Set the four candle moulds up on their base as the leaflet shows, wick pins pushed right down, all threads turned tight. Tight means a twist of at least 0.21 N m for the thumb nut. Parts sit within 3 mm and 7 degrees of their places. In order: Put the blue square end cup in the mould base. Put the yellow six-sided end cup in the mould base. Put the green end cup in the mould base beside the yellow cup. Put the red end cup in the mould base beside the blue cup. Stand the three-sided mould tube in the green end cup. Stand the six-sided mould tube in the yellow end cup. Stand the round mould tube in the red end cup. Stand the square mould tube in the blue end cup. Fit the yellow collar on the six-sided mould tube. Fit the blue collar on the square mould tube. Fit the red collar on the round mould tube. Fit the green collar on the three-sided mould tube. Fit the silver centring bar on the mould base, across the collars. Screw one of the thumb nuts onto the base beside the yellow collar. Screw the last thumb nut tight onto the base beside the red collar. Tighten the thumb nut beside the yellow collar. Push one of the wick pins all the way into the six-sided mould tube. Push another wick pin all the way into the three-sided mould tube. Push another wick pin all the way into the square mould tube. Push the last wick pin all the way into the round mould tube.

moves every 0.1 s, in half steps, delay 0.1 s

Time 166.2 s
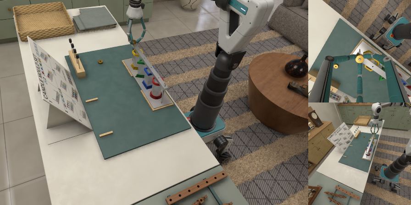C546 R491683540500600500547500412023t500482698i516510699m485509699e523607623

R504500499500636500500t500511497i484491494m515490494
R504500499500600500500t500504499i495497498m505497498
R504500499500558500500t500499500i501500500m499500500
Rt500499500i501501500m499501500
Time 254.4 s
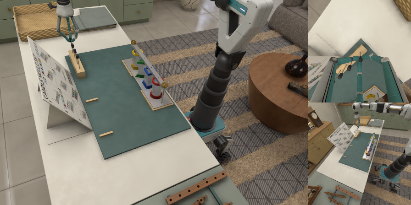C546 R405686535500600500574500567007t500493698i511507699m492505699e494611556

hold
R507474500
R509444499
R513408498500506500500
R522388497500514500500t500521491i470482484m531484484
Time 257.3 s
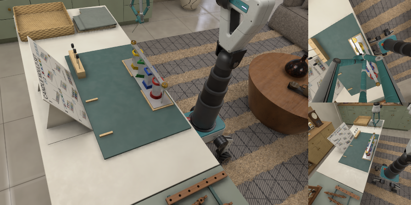C546 R498647527501600500586499449014t500507693i498484690m513510694e512600610

Rt500511496i483505496m510477491
R503500498502486499500t500512495i482504495m511476490
R503500498502458499500t500512495i482505494m511476490
R502500496503432498500t500501500i494512502m499482498
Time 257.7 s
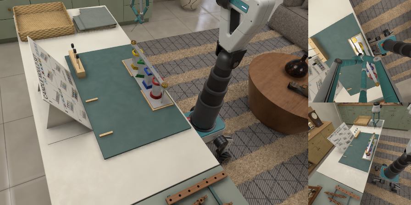C546 R498647527502600501587499452022t500511693i492480689m518508693e512600610

R502500496503416498500t500490505i507519509m485490505
R503502493503408498500t500485507i511520510m476499510
R504502495505406497500
R504502495502416496500
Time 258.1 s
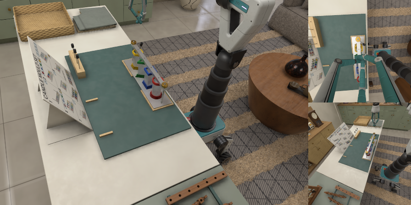C546 R498647526503600503600498494010t500506696i501488696m516503694e510600608

R502500496503444498500
R502500499502470499500
hold
hold
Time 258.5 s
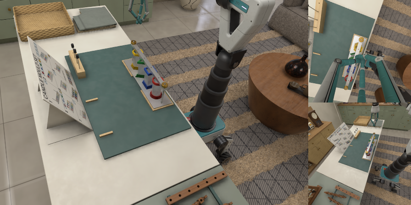C546 R498647526503600506597496525009t500506696i502488696m515503694e509601605

hold
hold
hold
hold
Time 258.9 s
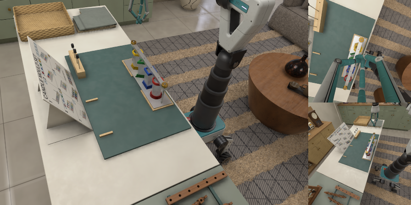C546 R498647526503600506597496526009t500506696i502488696m515503694e509601605

hold
hold
hold
hold
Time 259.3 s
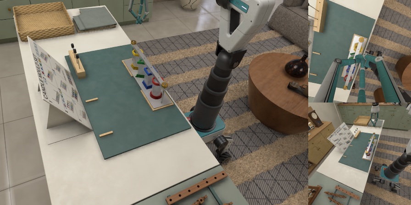C546 R498647526503600506597496526009t500506696i502488696m515503694e509601605

hold
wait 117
R482496498500510500500t500492503i505508503m485503506
R457494497499520503500t500487503i508511503m481505506
R423496496499528503500t500480503i514514503m475509506e495490496
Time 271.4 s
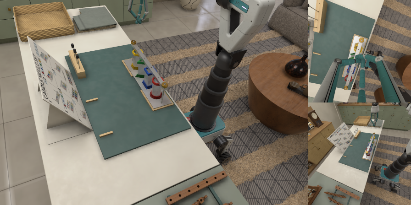C546 R497646526503600506597496523009t500505697i503488697m515503694e509601605

R399504495498532504500t500479502i515516502m473510505e493492490
R381512495498532504500t500485501i508511501m481502502e488492479
R371516494498532504500t500494500i502509500
R367522494498532504500
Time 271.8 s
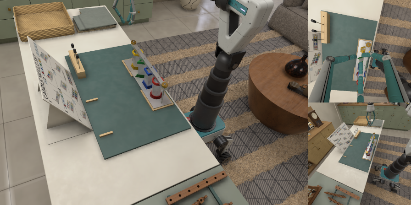C546 R480647525503600504600497507024t500482699i518505699m486511700e507600603

R367528494498532504500
R365532496499532503500
R367534494499530506500
R369538493499530506500
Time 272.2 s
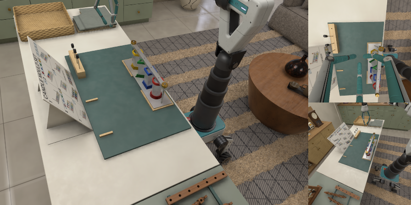C546 R458651525503600503599497489025t500481699i517510699m484509700e504601596

R370540495499530506500
R371546494498530504500
R374552494498530504500
R377560495499530506500
